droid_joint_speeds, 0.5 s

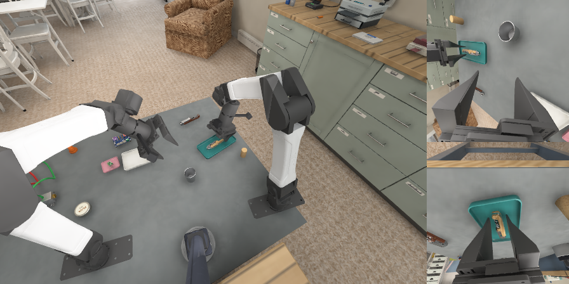R joints 13 18 106 58 70 -100, 384 -207 19, -11 33 -94, -93 -38 -2, 32. L joints 31 4 109 44 65 47, 305 34 119, 9 -55 -83, -16 82 -56, 75. Camera -88 -21 638, 59 -17 -79, -28 -96 0

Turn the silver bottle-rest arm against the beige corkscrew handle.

[0.00, -0.08, -0.25, 0.33, 0.00, 0.00, 0.33, 0.00, 0.00, 0.00, 0.00, 0.00, 0.00, 0.00]
